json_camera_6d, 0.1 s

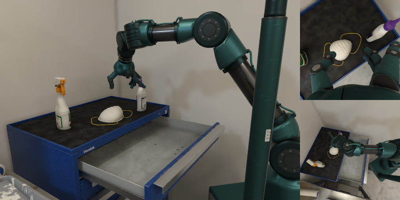R -134 -72 1101, -18 69 70, 93 -11 35, 77, tips 0 -49 144, 35 100 131, 12 46 147, -12 46 147, -35 101 131. Camera 474, -1 -97 -25
{"arm": {"position": [-0.134, -0.072, 1.101], "rotation": [-0.323, -0.711, 0.625, 0.930, -0.114, 0.350], "gripper": 0.077, "thumb": [0.000, -0.049, 0.144], "index": [0.035, 0.100, 0.131], "middle": [0.012, 0.046, 0.147], "ring": [-0.012, 0.046, 0.147], "little": [-0.035, 0.101, 0.131]}}

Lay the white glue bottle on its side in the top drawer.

{"arm": {"position": [-0.125, -0.063, 1.121], "rotation": [-0.194, -0.767, 0.611, 0.976, -0.088, 0.201], "gripper": 0.077, "thumb": [0.000, -0.049, 0.144], "index": [0.035, 0.104, 0.128], "middle": [0.012, 0.047, 0.147], "ring": [-0.012, 0.047, 0.147], "little": [-0.035, 0.104, 0.128]}}
